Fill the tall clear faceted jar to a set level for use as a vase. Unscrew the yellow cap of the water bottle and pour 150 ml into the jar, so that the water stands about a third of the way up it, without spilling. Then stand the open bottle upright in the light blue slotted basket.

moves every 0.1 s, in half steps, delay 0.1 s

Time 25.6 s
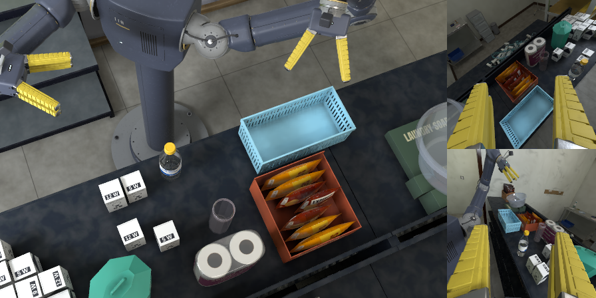C569 R429779396598515491492493401110e342847429 L579764401487562422404511525110e624797481

hold
L498500499
L495504497502504497500
L486512493504510493500
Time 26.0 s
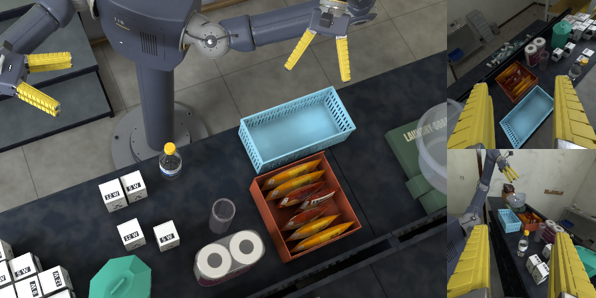C569 R429779397598515491492493401110e342847429 L579764401487562422404511526110e624797480

L477522487507516490500e498492496
L468530483508522488500e495488497
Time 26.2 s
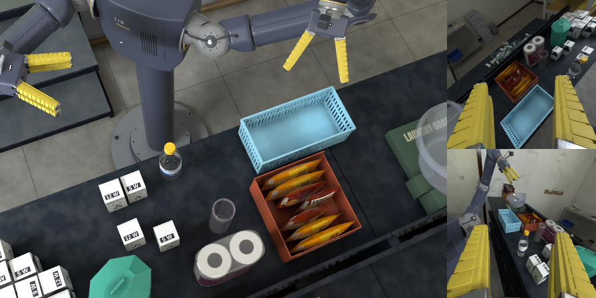C569 R429779397598515491492493401110e342847429 L577765400486563424405513529110e624797480

L460536481512528486500e493484493
L452546478515534484500e492482487
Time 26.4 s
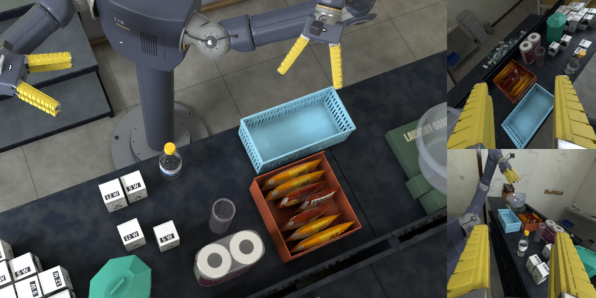C569 R429779397598515491492493401110e342847429 L574768399483566427408516536110e623796480

L445554478515540484500e490480486
L438560481516546487500e491480484
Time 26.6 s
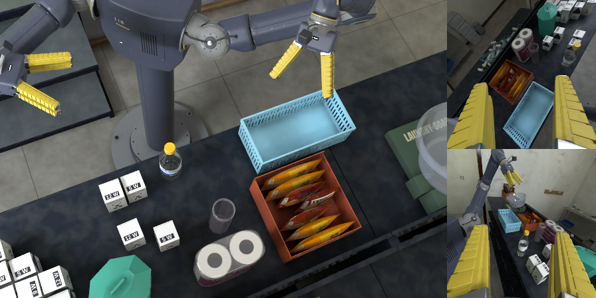C569 R429779396598515491491493401110e342847429 L569773396478571433415519548110e622793478

L434564483517552489500e489478481
L431568485517554492500e488476478
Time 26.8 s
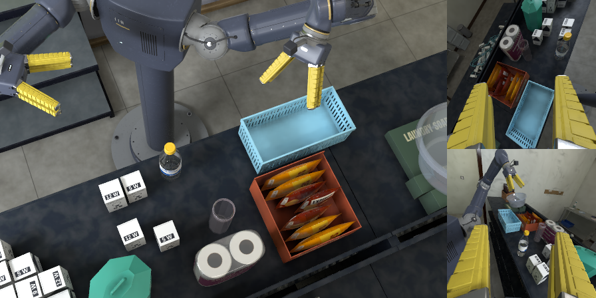C569 R429779397598515491492493401110e342847429 L562779394472576442425520563110e621791477

L426572489518556495500e485474476
L424572495518556502500e484474473
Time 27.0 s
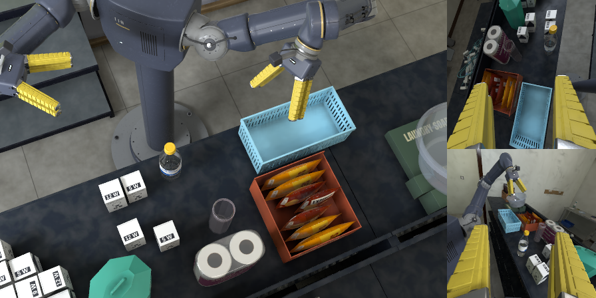C569 R429779396598515491492493401110e342847429 L555786392465581454440518578110e620788475

L425570498518556509500e484476473
L427566502516554515500e484476470
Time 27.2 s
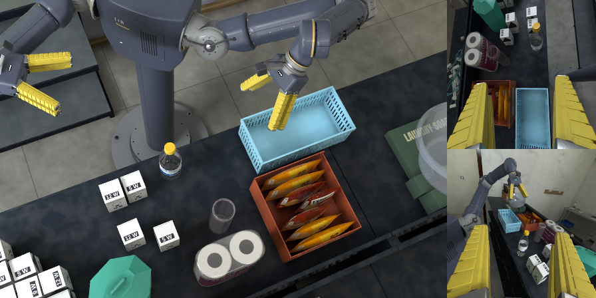C569 R429779397598515491492493401110e342847429 L547794391457584467457513590110e618785472

L428562503513550520500e484478470
L430558501511544527500e483480467
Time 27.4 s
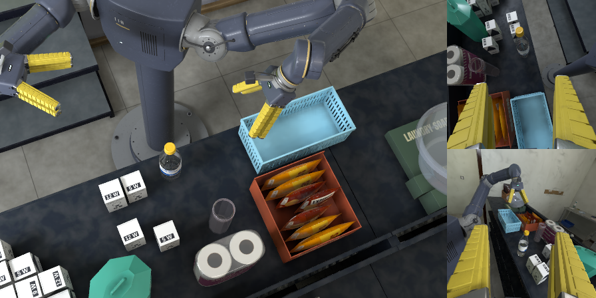C569 R429779396598515491492493401110e342847429 L539801392448583482476505597110e616782469

L433554499509536530500e483480467
L440548496508528532500e482480466
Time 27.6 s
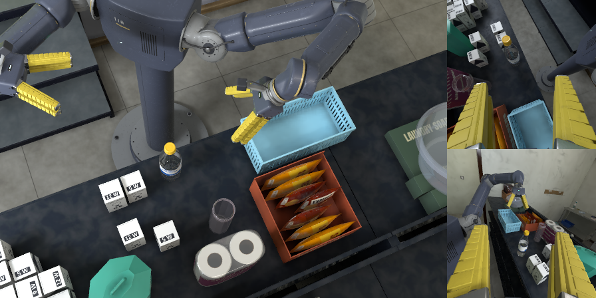C569 R429779397598515491492493401110e342847429 L531808392439579495492500600110e614779465

L446544491505520532500e482482466
L453542483502514533500e482484466
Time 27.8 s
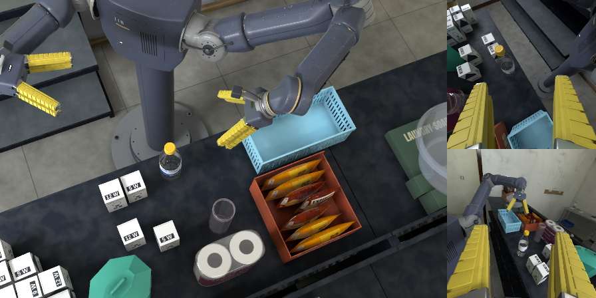C569 R429779397598515491492493401110e342847429 L523814391428570507506496600110e610776459

L460540481501508532500e483486467
L467540478501500527500e482486469
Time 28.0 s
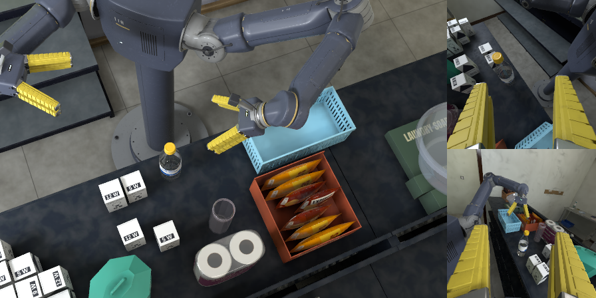C569 R429779396598515491492493401110e342847429 L519818390423563510510496599110e609775457

L474538473501496524500e483488472
L480538472498492521500e483488472
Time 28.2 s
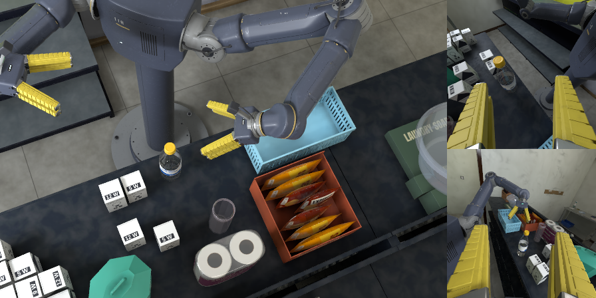C569 R429779396598515491492493401110e342847429 L515822387417555511511496599110e607773454

L485538471497490515500e485490476
L490536475497488512500e486492478
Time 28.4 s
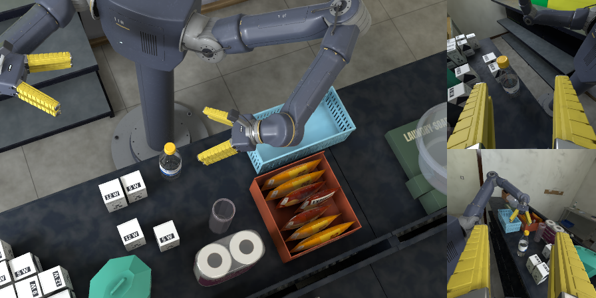C569 R429779396598515491491493401110e342847429 L513826384413548509509497600110e605772451

L494534477499488509500e488492482
L497532479498490506500e489494483
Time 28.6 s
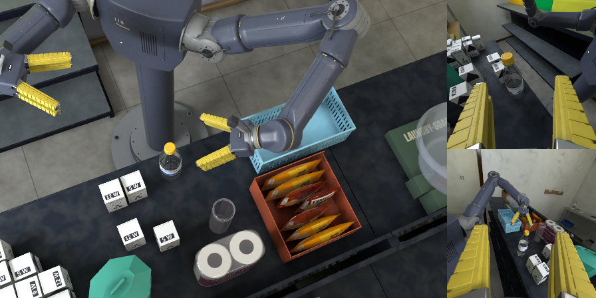C569 R429779396598515491491493401110e342847429 L512830382410544505505499600110e604771448

L499526483498492503500e492496487
L501518488499492502500e494496491
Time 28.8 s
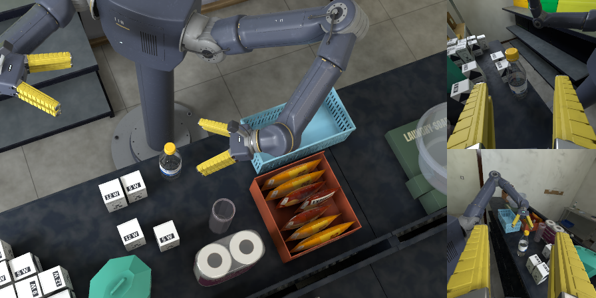C569 R429779396598515491491493401110e342847429 L512834379409542502502499600110e603771446

L500512493e495496497
L501506496e497498498
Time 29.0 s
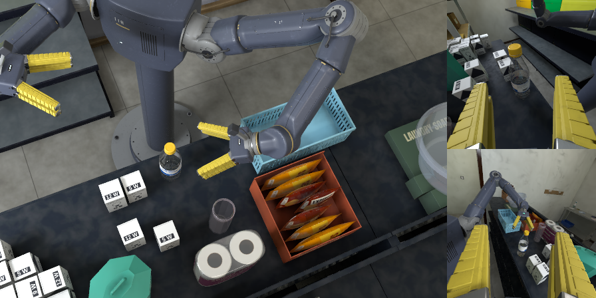C569 R429779396598515491491493401110e342847429 L512836378409541499499500600110e602770445

hold
hold
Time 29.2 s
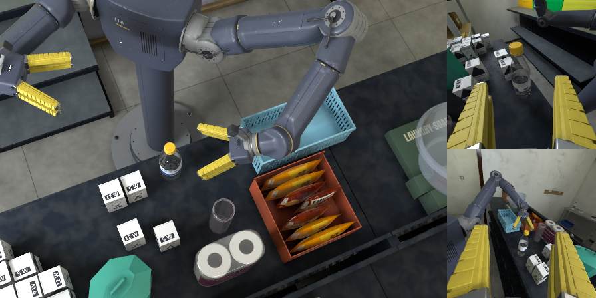C569 R429779396598515491491493401110e342847429 L512837377409541498498500600110e602770444

hold
R506502499508502503500 L488506499499496504496
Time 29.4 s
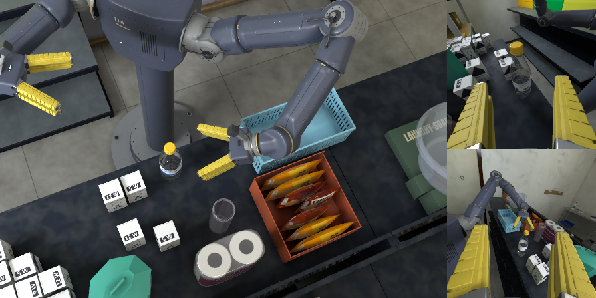C569 R429779397598515491492493401110e342847429 L512837377409541498498500600110e602770444

R512506496520504506495 L474514500499494509486
R522510493537510510500 L455526499498492513500e524544471
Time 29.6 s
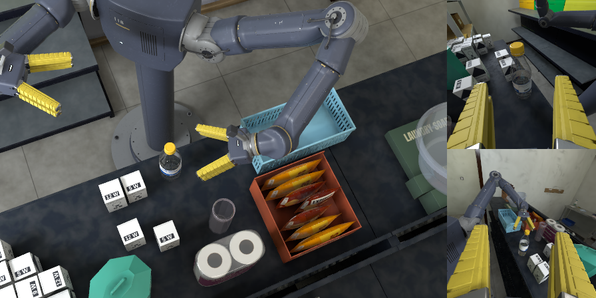C569 R430779396598517490491497400110e342846429 L510837377408539497496500600110e602771444

R529514488552514513491 L438534495498488518480e534568456
R538518487564518516500 L433534496499488516500
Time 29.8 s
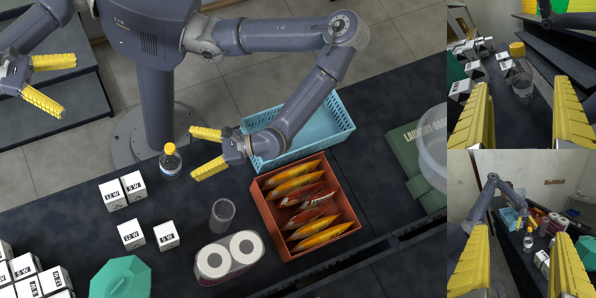C569 R432780395597522489486512402110e342844429 L504841377406534494493500600105e605775441

R546520485573524520488 L440528496500490514488
R546520485575528521500 L449520497
